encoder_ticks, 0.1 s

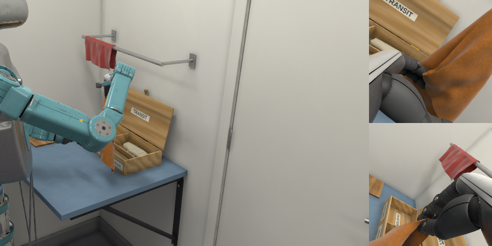R joints 61 15 -45 94 80 -68 -24, 464 62 1181, 5 37 -93, 12 92 38, 0, tips 14 40 125, 22 49 125, 3 47 126. L joints -5 26 -42 115 -46 -35 148, 412 65 971, 56 -78 -28, -80 -60 9, 68, tips 15 -5 124, 21 -88 125, 4 -88 125. Torso joints 424. Base. Camera -52 -1382 1675, 49 80 -36, 87 -49 9
2745,2217,1534,3117,2958,1274,1778,0,14,40,125,22,49,125,3,47,126,1993,2345,1571,3354,1528,1650,3728,68,15,-5,124,21,-88,125,4,-88,125,424,0,0,2048

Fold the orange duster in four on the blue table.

2746,2217,1534,3117,2958,1274,1778,0,17,59,118,20,37,120,5,41,123,1993,2345,1571,3354,1528,1650,3728,68,15,-5,124,21,-88,125,4,-88,125,424,0,0,2048
